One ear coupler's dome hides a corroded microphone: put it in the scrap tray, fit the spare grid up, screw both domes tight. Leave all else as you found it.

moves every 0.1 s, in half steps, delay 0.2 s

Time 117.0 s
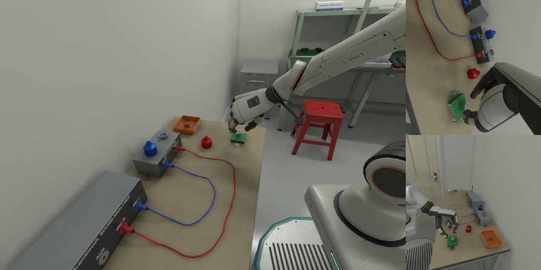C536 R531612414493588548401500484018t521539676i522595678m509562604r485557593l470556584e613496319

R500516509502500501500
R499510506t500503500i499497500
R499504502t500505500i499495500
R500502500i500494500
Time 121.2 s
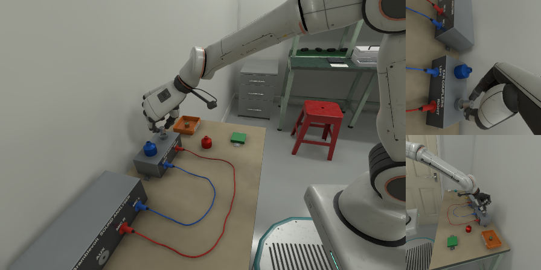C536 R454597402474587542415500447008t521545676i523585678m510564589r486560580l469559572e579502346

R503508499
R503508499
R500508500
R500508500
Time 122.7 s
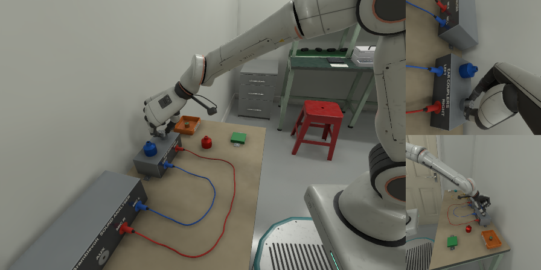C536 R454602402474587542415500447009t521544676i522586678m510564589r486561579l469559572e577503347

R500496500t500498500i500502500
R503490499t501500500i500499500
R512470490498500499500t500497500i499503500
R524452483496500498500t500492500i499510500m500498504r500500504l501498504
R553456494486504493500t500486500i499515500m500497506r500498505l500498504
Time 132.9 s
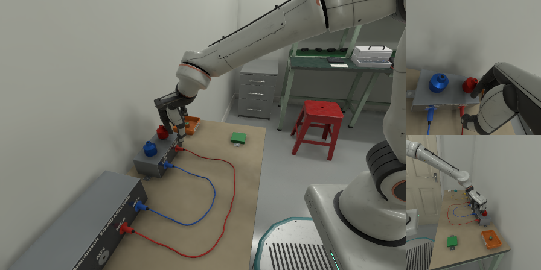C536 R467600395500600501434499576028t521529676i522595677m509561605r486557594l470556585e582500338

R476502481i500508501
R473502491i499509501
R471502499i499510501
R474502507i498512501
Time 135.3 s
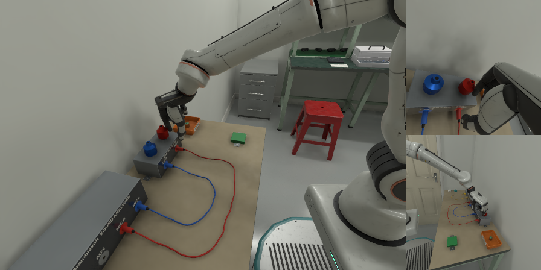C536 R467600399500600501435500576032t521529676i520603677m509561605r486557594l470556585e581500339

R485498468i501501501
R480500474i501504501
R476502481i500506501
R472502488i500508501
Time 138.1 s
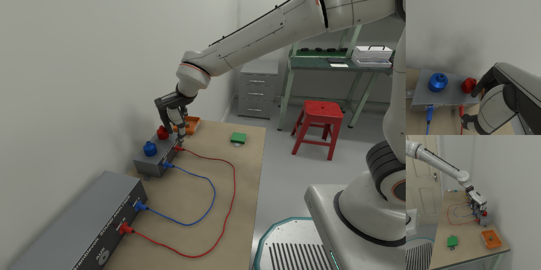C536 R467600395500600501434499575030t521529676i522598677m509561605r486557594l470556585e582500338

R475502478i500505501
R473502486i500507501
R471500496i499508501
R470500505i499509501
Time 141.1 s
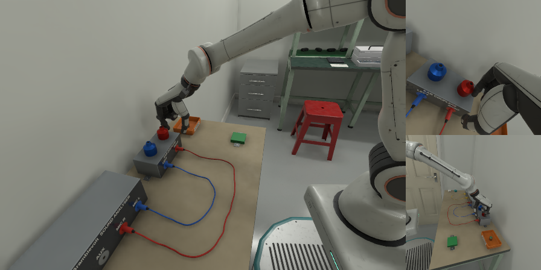C536 R467601406500600501406500533030t521529676i521599677m509561605r486557594l470556585e581501346

R513502489498464499500i500503500
R506502488498464499500i500505501
R499502488497466501500i500507501
R493502487497466501500i500508501
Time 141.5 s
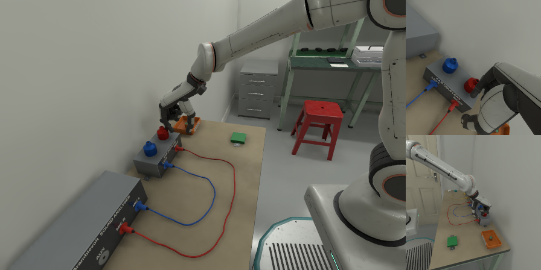C536 R470601404500600501401500511028t521529676i522596677m509562605r486557594l470556585e581502348

R488502489498464499500i499509501
R484502492499464497500i498511501
R479504496499466497500i498513501
R477504501500466500500i498514501
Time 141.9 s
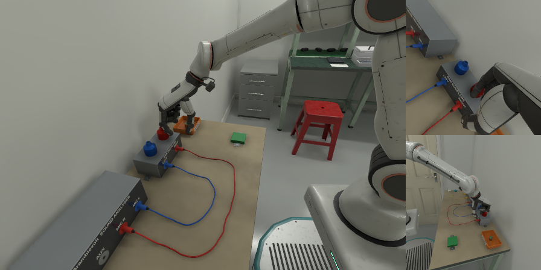C536 R468601401499600500402499481029t521529676i523596677m509562605r486557594l470556585e576505353

R474504507500468500500i498514501
R474504511499468497500i497511501
R471504512499468497500
R470502509500468500500
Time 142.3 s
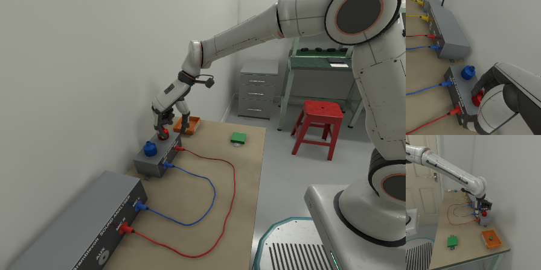C536 R464601400499600500409499459034t521529676i522607678m509562605r486557594l470556585e571509358

R469500507500470500500i499498500
R468500506500476500500i501493500
R472502506500482500500t500505500i501495499
R486500502t500504500i501493499
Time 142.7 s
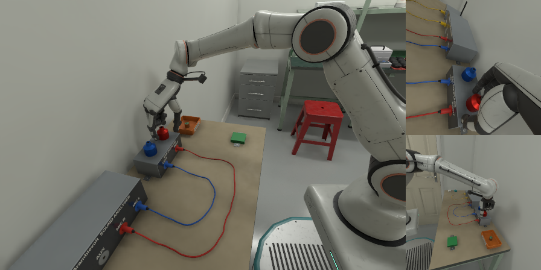C536 R456601402500600500424500435036t521529676i520612679m509562605r486557594l470556585e558522367

Rt500504500i501494500
R501498498t500503500
Rt500503500i500496500
Rt500503500i500495500
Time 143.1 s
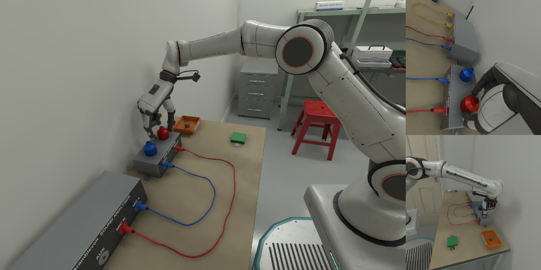C536 R453602403500600500428500431028t521533676i522604678m509562605r486557594l470556585e556525368

Rt500503500i500495500
Rt500498500i500495500
Rt500498500i499495500
R502498496t500501500i499499500
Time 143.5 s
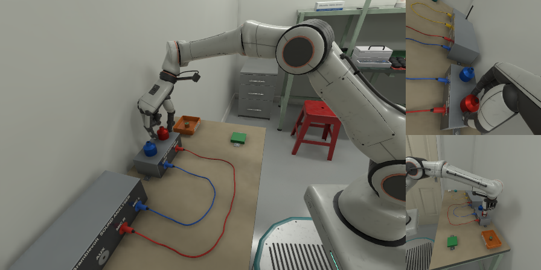C536 R453602403500600500427500431024t521535677i522599678m509562605r486557594l470556585e556525368

Rt501511498i501491498m500500498r500500498l500500498
Rt502521495i503481494m500500495r500500496l500500496
Rt503528492i504474491r500500496l501500496
Ri503475492m500500495r500500496l501501496
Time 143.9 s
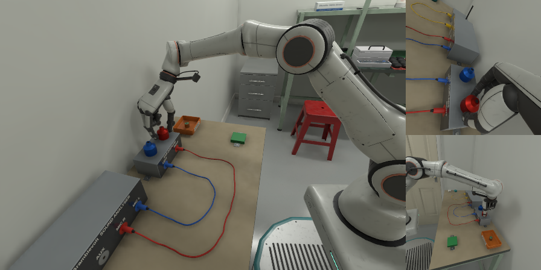C536 R453602403500600500427500431022t521535677i521596678m509562605r486557593l470556584e556525368

R501496498500502500500i503475493m500500496r500500496l501501496
R501496498500512500500m500500496r500501496
R503496499500526500500m500500496r500501496l500501497
R503496499500540500500i504475492m500500496r500501496l500501497
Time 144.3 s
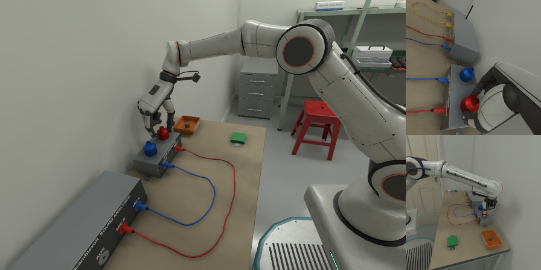C536 R453602403500600500427500432020t521537676i522595677m509562598r486557588l470557579e556525368

R501496498501550503500i504474492m500500496r500501496l500501497
R501496498501554503500m500501496r500501497l500501497
R503494499502554501500
R503494499502554501500m500502498r499502498l500501498
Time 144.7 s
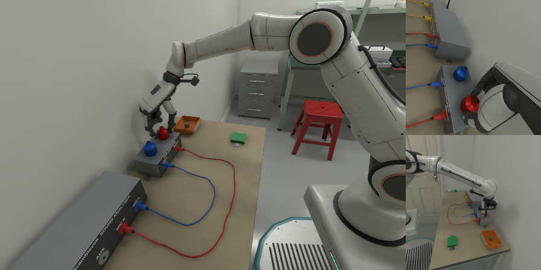C536 R453602403500600499411500455020t521537676i522595678m509562593r486558582l470558575e561517363

R503496499504554502500
R503496499504554502500
R503496499502554501500
R503496499503550499500
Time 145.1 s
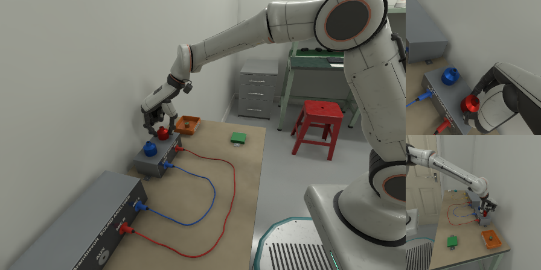C536 R453602403500600499400500494021t520537676i522595678m509564590r486560580l469559572e568510356

R503494499503546499500t508527493i503475492m500500499r500501499
R503494499504540502500
R503498499500488500500
Rt512527493
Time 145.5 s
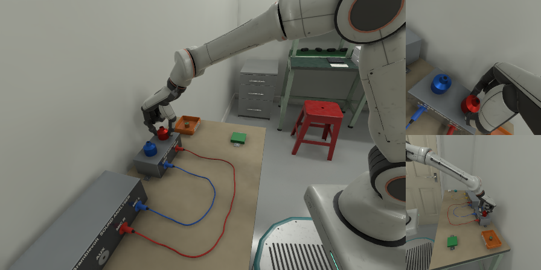C536 R454603403500600499406500534021t515537676i523595678m509564589r486561579l469559572e572506348

hold
hold
hold
Rt505516496i502484496
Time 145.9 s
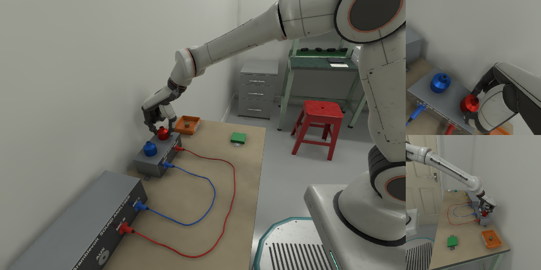C536 R454603403500600499403500526021t520537676i522595678m509564589r486561579l469559572e571506350

R500496496t501503500i500497500
Rt500499500i500501500
R502494496t500499500i500501500
R502494496t501499500i500502500
R501488498t501498500i500502500
R503472499t502492500i500508500m500499505r500498503l501498503
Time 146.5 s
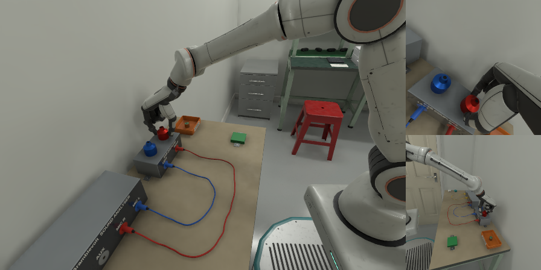C536 R454602403500600499403500526025t518535677i522598678m509564589r486561579l469559572e571506350

R502452496t502490500i500508500m500498510r500499505l500498505
R495442479t502493500m500497511r500496507l501496506
R486442457500502500500t501498500m500500509r500498509l501498507
R479462433500506500500m500500506r500499506l501500505
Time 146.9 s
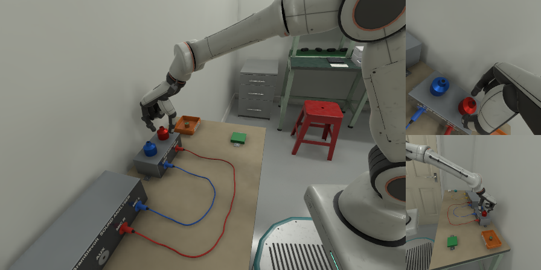C536 R454597403500600499403500526035t520528677i522605678m509563594r486559582l469557575e573505349

R475484422500506500500t500501500m500501504r500501505l500501504
R480496431501504498500r500500503l501500503
R484498444502504501500r500500503
R487498460
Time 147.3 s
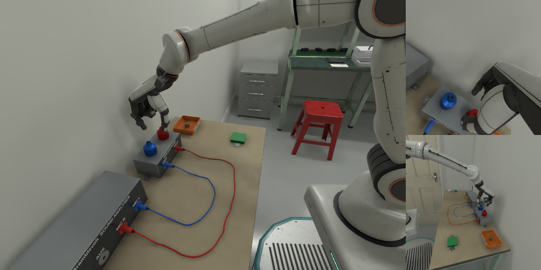C536 R449589390500600499404500529037t521526677i522607678m509562604r486557591l469556582e574504344

R492496471500502500500l500500501
R498496486
hold
Rm500500501
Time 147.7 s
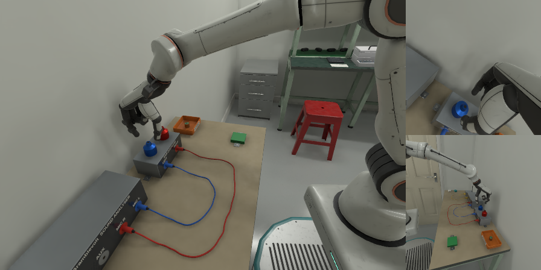C536 R446588380500600500405500532037t521526677i522607678m509562605r486557594l470555584e574503340

hold
R502502501t500502500i499498500
R504520502t500506499i500495499m500500499r500500499l501500499
R505542503t500502500i500498500m499500500r500499500l501500500
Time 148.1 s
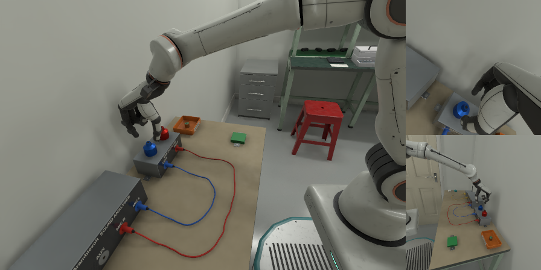C536 R446588380500600500405500532037t521526677i522607678m509562605r486557594l470555585e574503340

R504552502
R502548501
R502534501t500499500
R503520499t500502500i499497500r500501500
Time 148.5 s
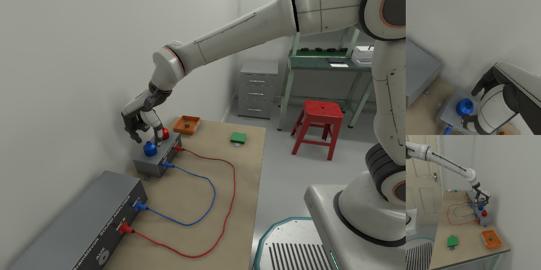C536 R446596380500600500405500532033t521529676i522604678m509562605r486557594l470555584e572504341

R503508499t500505500i499495500
R503506499i500495500
R502502501t500504500i500494500
Rt500504500i500494500
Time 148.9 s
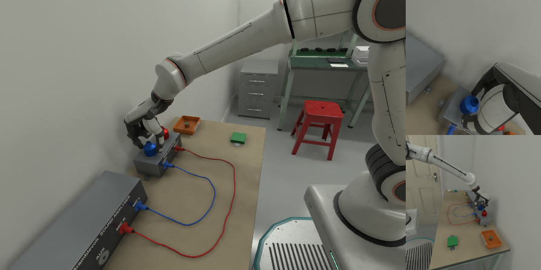C536 R446602380500600500405500532031t521530677i521603678m508562605r486557594l470555585e571505342

Rt500504500i500494500
Rt500499500i500494500
R503498499500502500500t500505499i500493498r500500499l500500499
R503500499500514500500t501516496i502483495m501500496r500500496l500500497
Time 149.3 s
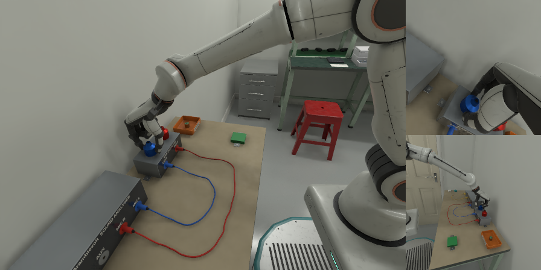C536 R446602381500600500405500532024t521535677i522597679m508562605r486557594l470555585e571505342

R503500499498526499500t502526493i503475492l501500496
R504498497500536500500t503527493i504474492m500500495r500500496l501501496
R504498497500542500500i504473492m500500495r500500496l501501496
R504498497500546500500r500500496
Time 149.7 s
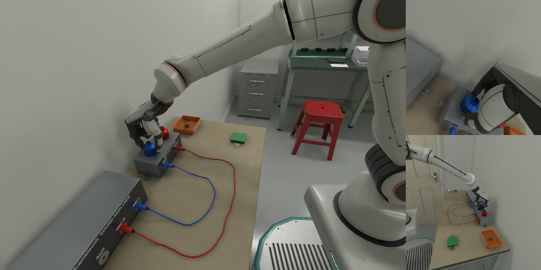C536 R446603381500600499409501541021t521536676i522595678m509562602r486557591l470556582e571505341

R503498499500550500500m500500496r499501496l500501497
R503498499503554499500t505526493m500500496r499501496l500501497
R503498499503554499500
R504498497501554498500m500500496r500501496l500501497
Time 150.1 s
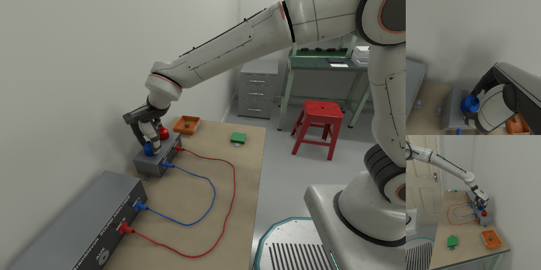C536 R447603381499600498428501570020t519537676i522595678m509562597r486557586l470557577e569505338

R504498497501554498500
R504498497501556498500t509526493m500501496l500501498
R502498496501556498500t511526493r500502498
R503498499500488500500
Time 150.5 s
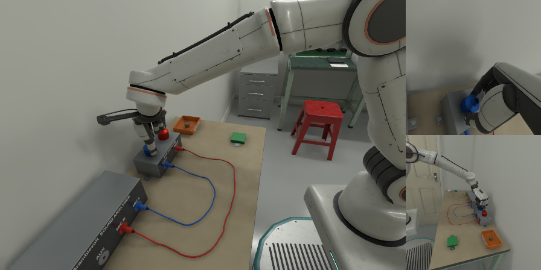C536 R447603381499600499461500592020t516537676i523595678m509562592r486558581l469558574e562508336

R503498499
Rt511527493m500501500r499502499
hold
hold
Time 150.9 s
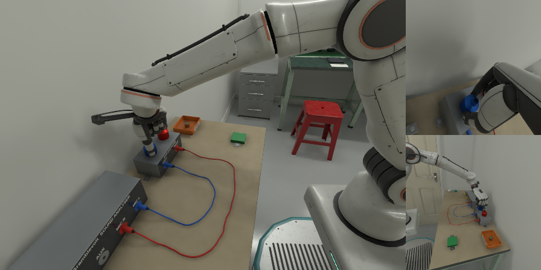C536 R447603381498600500465500594021t521537676i523595678m509563589r486560580l469559573e561509336

Rt505519496i502481495
R501496498t501505499i500495499r500499500
Rt500499500i500501500
R501494498t500499500i500501500
R503492499t501498500i501501500
R502488501t501500500i501499500r500501500
R502466501t500497500i500502500
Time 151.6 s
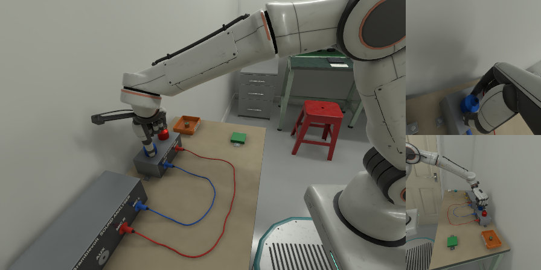C536 R447602381498600499466500594024t520535676i522598678m509564589r486560580l469559573e561509336

R505440498501500503500t500491500i499509499m500498506r500499502l500500503
R522418491503500511500t501486500i499516499m500499508r500497509l500499505
R543412486506500519500t501483500i499517500m500500508l500498504
R559424481509500527500m500500508r500499504l501497507
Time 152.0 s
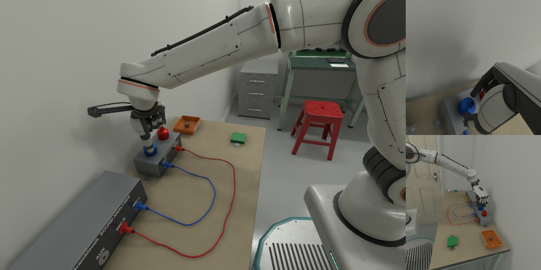C536 R447595380498600500466500594030t520531676i522601678m509563591r486560580l469559573e564507335

R569442475511500531500t500494500m500499507r500500503
R575452473512500533500m500499506r500500503l501501504
R572454474512500533500l501500503
R564458477510500528500r500500503
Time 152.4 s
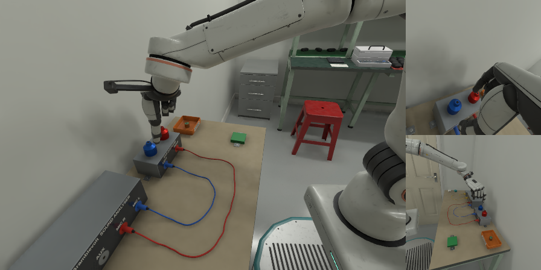C536 R458579377478597506467487594054t521515676i521618678m509562602r486558589l469556582e586498331

R549468483507500522500
R535478489505500516500r500500502
R527484491503500511500
R515492497
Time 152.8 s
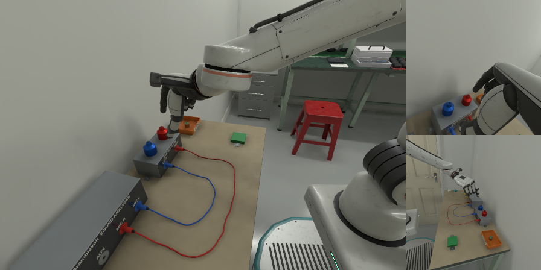C536 R470570373457589514472472592054t521514676i521618678m509562605r486558593l470556584e610495327

R504498500
hold
hold
hold
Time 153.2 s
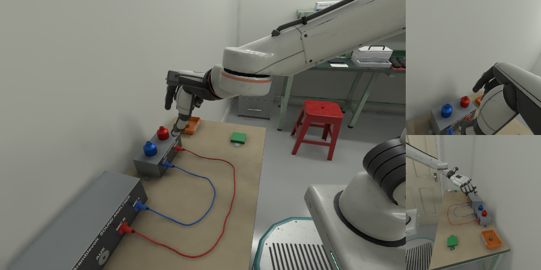C536 R473568372452587515473469591054t521514676i521618678m509562605r486557593l470556585e615495327

hold
R501498503
hold
R501500503
hold
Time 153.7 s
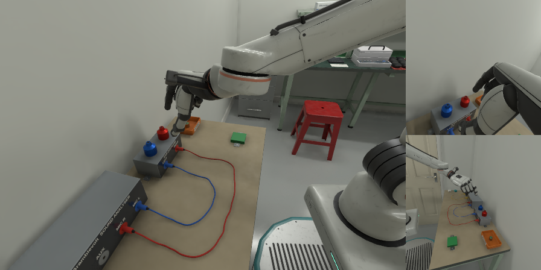C536 R473568372453587515473469591054t521514676i521618678m509562605r486557593l470556585e615495327

hold
hold
hold
hold
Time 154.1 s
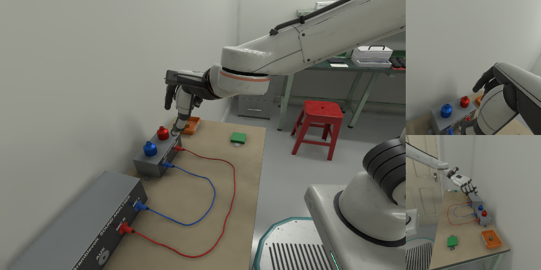C536 R473568372453587515473469591054t521514676i521618678m509562605r486558593l470556585e615495327

hold
hold
hold
hold
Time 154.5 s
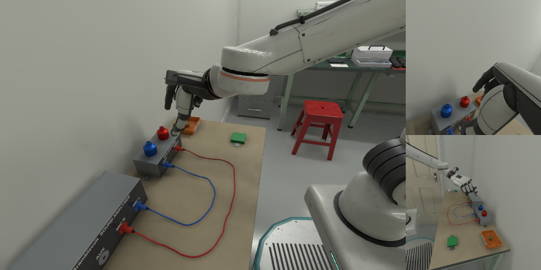C536 R473568372453587515473469591054t521514676i521618678m509562605r486558593l470556585e615495327

done
